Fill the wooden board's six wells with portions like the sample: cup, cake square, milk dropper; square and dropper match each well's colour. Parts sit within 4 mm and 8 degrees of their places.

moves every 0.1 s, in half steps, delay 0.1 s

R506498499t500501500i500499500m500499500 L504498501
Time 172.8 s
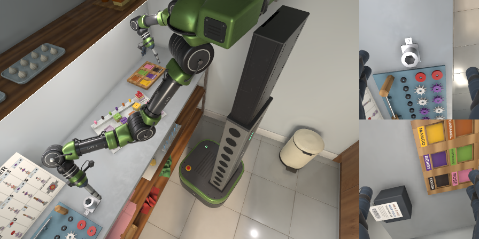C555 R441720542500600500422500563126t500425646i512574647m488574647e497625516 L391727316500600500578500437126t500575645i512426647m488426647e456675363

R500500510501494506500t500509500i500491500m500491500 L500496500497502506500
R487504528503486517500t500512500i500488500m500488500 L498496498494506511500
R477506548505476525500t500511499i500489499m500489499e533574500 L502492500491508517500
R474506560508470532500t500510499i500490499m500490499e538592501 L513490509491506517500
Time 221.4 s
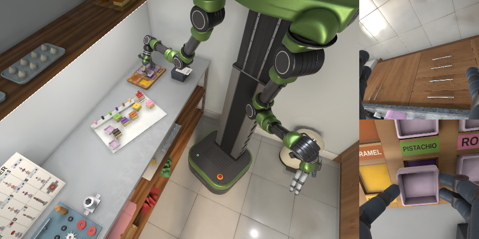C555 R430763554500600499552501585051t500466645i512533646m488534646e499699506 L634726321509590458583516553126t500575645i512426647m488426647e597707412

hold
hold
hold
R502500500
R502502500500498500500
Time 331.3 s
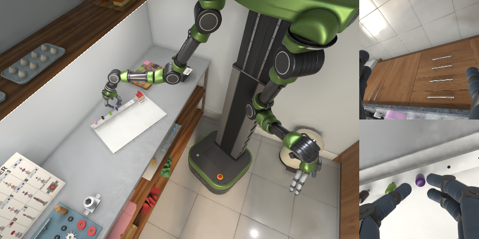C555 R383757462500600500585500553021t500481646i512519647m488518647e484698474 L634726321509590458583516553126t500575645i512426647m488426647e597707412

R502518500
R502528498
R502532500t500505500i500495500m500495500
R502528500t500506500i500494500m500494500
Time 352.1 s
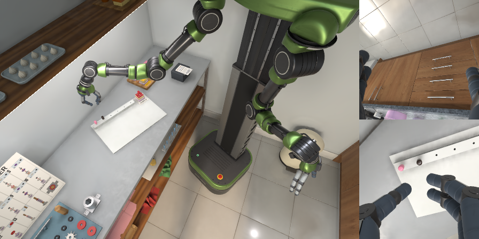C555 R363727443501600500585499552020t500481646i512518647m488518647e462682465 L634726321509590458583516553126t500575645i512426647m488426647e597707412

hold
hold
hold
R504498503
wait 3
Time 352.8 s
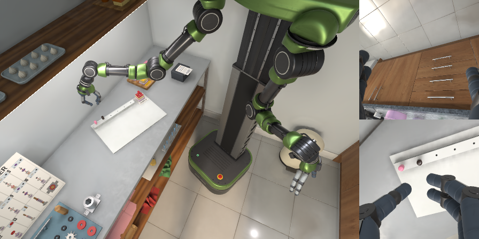C555 R363727443501600500585499552020t500481646i512518647m488518647e462682465 L634726321509590458583516553126t500575645i512426647m488426647e597707412

R502498500
R502506500e498506500 L502508500e500508500
R502518500e498520500 L502522500e500522500
R502536500e500538500 L502540500e500538500
R502552500e500550498 L502554500e500548502
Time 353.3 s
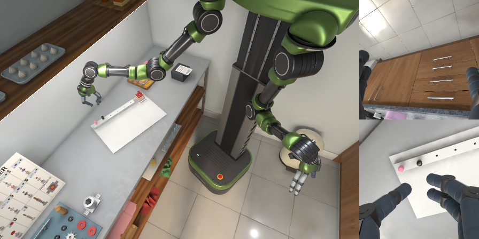C555 R363730443501600500585499552020t500481646i512518647m488518647e462683465 L634728321509590458583516553126t500575645i512426647m488426647e597708412

R502562500e500554498 L502564500e499552504
R502562498e500554498 L502564500e499552504
R502556500e500554498 L504558501e500552502
R504550501e500552500 L504552501e500554498
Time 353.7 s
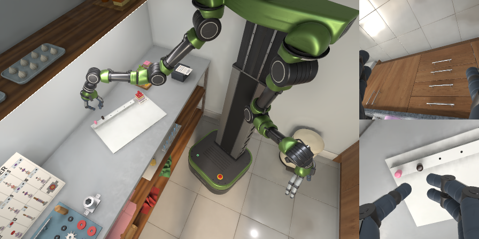C555 R363740443501600500585499552020t500481646i512518647m488518647e462692465 L634738321509590458583516553126t500575645i512426647m488426647e597717413

R504548501e500554500 L504552501e500554498
R502550500e500554500 L502552500e500554498
R502550500e500554500 L502552498e500554498
R502550500e498552500 L502552498e500554498
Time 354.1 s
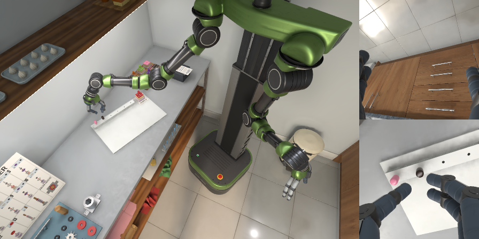C555 R363749443501600500585499552020t500481646i512518647m488518647e463701465 L634747321509590458583516553126t500575645i512426647m488426647e597726413

R502546500e500552500 L502548500e501554496
R502536500e498548500 L502538500e501552494
Re498532500 Le501536494
L502508500
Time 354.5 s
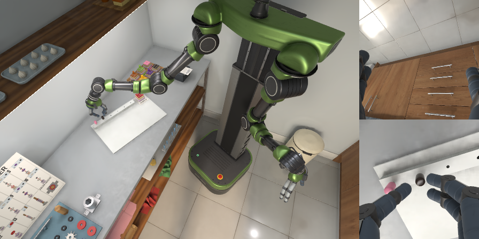C555 R363757443501600500585499552020t500481646i512518647m488518647e462710465 L634755321509590458583516553126t500575645i512426647m488426647e597735412

hold
hold
hold
R504510499
R505522497
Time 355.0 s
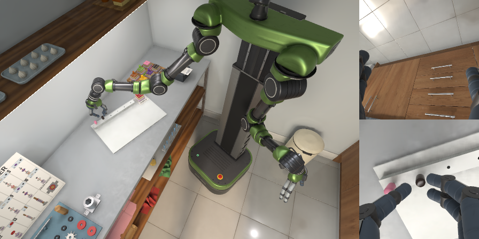C555 R363757443501600500585499552020t500481646i512518647m488518647e462712465 L634755321509590458583516553126t500575645i512426647m488426647e597737412

R505532497
R502532498t500505500i500495500m500495500
R502528500t500506500i500494500m500494500
R502520500t500506500i500494500m500494500
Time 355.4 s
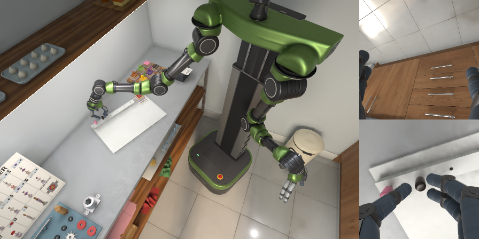C555 R363762443501600500585499552019t500482646i512518647m488517647e463713465 L634756321509590458583516553126t500575645i512426647m488426647e597737412

R504512501t500506500i500494500m500494500
Rt500506500i500494500m500494500
Rt500502499i500498499m500498499
Rt500505498i500496498m500496498
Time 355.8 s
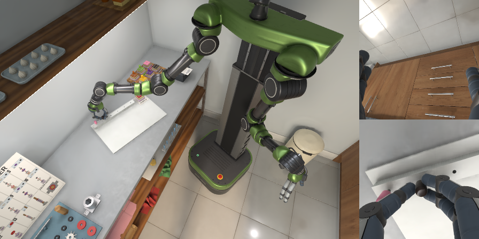C555 R363764443501600500585499552007t500488646i512512648m488511648e463713465 L634756321509590458583516553126t500575645i512426647m488426647e597737412

Rt500505497
R502496500
R502478500
R504452503
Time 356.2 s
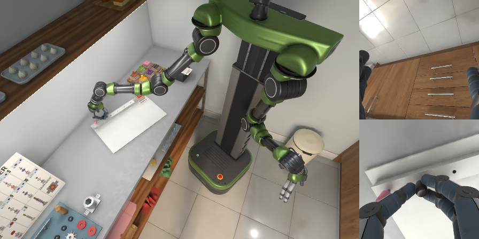C555 R363765443501600500585499552006t500488646i512511647m488511647e463713465 L634756321509590458583516553126t500575645i512426647m488426647e597737412

R509420516
R522402535
R537406562
R553420585
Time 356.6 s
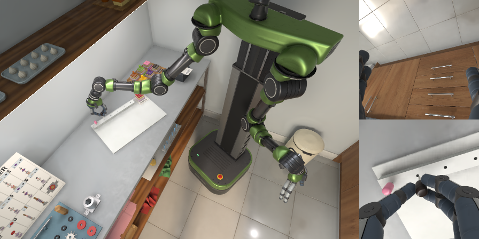C555 R364754445500600500585500552006t500488645i512511647m488511647e463713466 L634756321509590458583516553126t500575645i512426647m488426647e597737412

R564442602
R570456613502498500500
R571470617
R573480620
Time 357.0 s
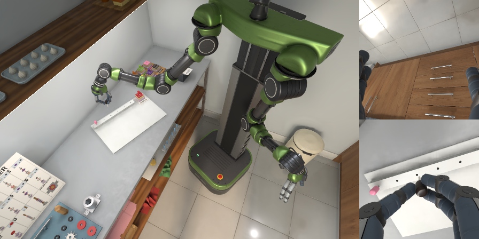C555 R374742461500600500585500552006t500488645i512511647m488511647e469719473 L634756321509590458583516553126t500575645i512426647m488426647e597737412

R573486620
R573492620
R573494620502500498500
R573498620
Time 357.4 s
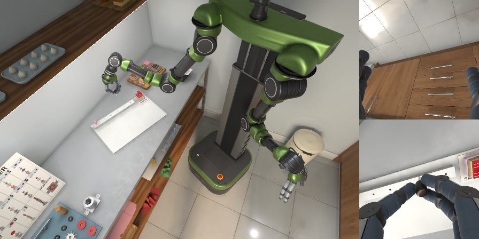C555 R386740481500600501585500553006t500488645i512511647m488511647e477724481 L634756321509590458583516553126t500575645i512426647m488426647e597737412

R575498620
R575498620
R573498618500500498500
R573498618
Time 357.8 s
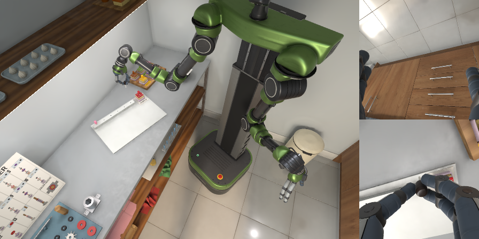C555 R398740502500600501585499553006t500488645i512511647m488511647e484727489 L634756321509590458583516553126t500575645i512426647m488426647e597737412

R573498618
R573498620502500498500
R573498620
R573498620
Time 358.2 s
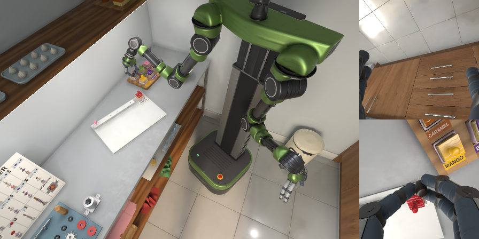C555 R410740522501600501585499553006t500488645i512511647m488511647e489729496 L634756321509590458583516553126t500575645i512426647m488426647e597737412

R575500620
R575502618
R573504618
R571506617502502498500
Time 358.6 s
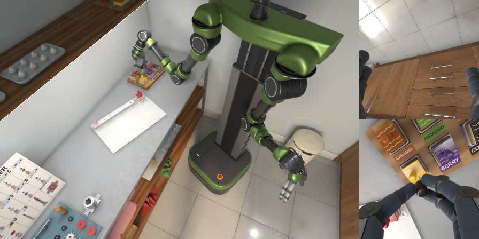C555 R423740543501600502585498553006t500488645i512511647m488511647e494728504 L634756321509590458583516553126t500575645i512426647m488426647e597737412

R570512613
R567516606
R558524592502500500500
R547528574
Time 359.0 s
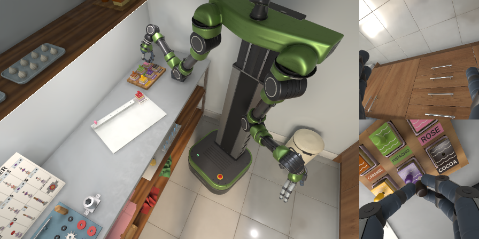C555 R434742562501600502585498552006t500488645i512511647m488511647e497726512 L634755321509590458583516553126t500575645i512426647m488426647e597737412

R531534549
R519532526
R508524510
hold
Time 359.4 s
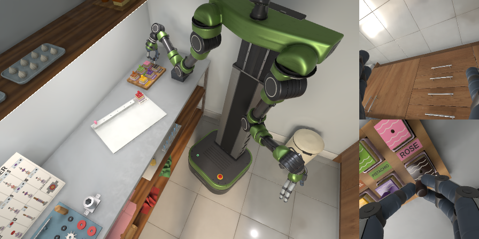C555 R441747573501600503585498552006t500488645i512511647m488511647e500725516 L634755321509590458583516553126t500575645i512426647m488426647e597737412

hold
hold
R502498498
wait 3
R501498496
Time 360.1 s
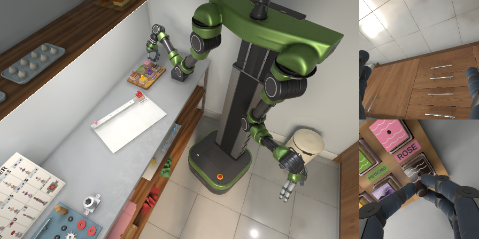C555 R441749573501600503585497552006t500488645i512511647m488511647e500726515 L634755321509590458583516553126t500575645i512426647m488426647e597737412

hold
hold
R502498498
hold
Rt500503499i500496498m500495498
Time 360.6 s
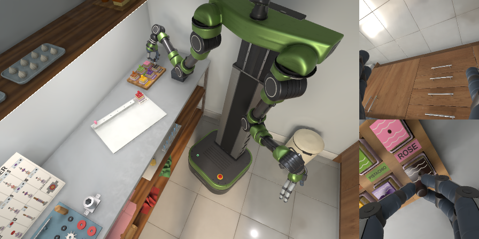C555 R441749573501600503585497552006t500488645i512511647m488511647e500726515 L634755321509590458583516553126t500575645i512426647m488426647e597737412

R502500498502500498500
R502502498505500495500
R500506498507500495500
R500508498
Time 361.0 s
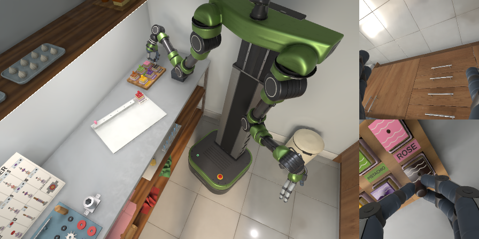C555 R441750573503600505585495552006t500487646i512511647m488511647e500726515 L634755321509590458583516553126t500575645i512426647m488426647e597737412

R500510498502500498500
R502512498
R502512500
R502512500
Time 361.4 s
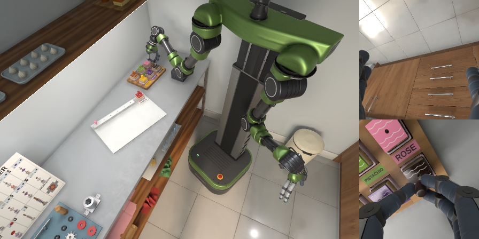C555 R441752573504600506585493552006t500487646i512511647m488511647e500726514 L634756321509590458583516553126t500575645i512426647m488426647e597737412

R502510500
R502510498
R502510498
R502510498
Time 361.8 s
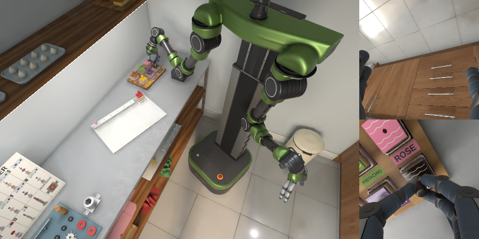C555 R441754573504600506585493552006t500487646i512511647m488511647e500727513 L634755321509590458583516553126t500575645i512426647m488426647e597737412

R502512498
R502512498
R502512498
R502510498
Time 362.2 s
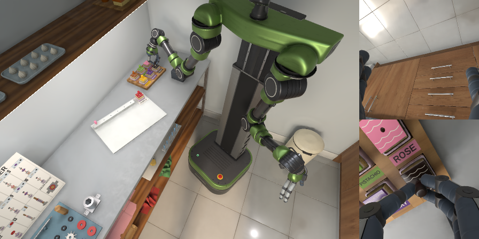C555 R441756573504600506585493552006t500487646i512511647m488511647e501727513 L634756321509590458583516553126t500575645i512426647m488426647e597737412

R502508498t500502499i500499499m500498499
Rt500501500i500499500m500499500
Rt500499500i500501500m500502500
Rt500497500i500503500m500503500
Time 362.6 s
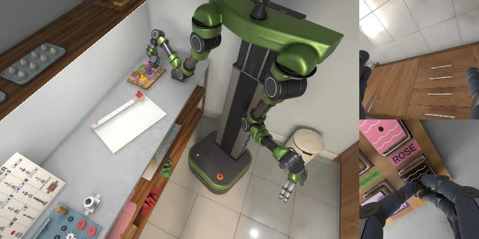C555 R441758573504600506585493552007t500487646i512512647m488511647e501727512 L634756321509590458583516553126t500575645i512426647m488426647e597737412

Rt500496500i500504500m500504500
Rt500495500i500506500m500506500
Ri500504500
Rm500503500
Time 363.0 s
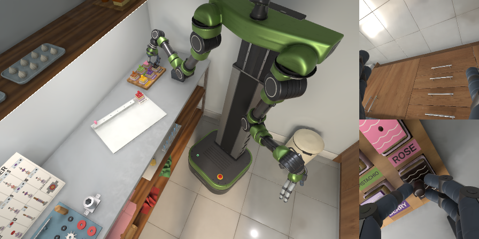C555 R441758573504600506585493552017t500482646i512516647m488516647e501728512 L634755321509590458583516553126t500575645i512426647m488426647e597737412

Rm500501500
hold
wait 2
R502476498
R499454494t500499500i500501500m500501500
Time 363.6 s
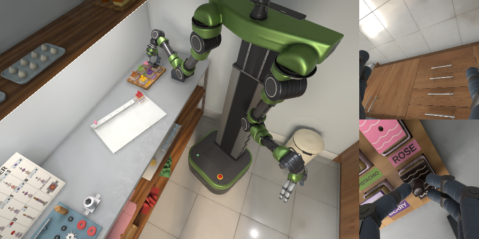C555 R441758573504600506585493552020t500481646i512518647m488518647e501728512 L634756321509590458583516553126t500575645i512426647m488426647e597737412

R483436470
R464436442
R447448413
R436464396
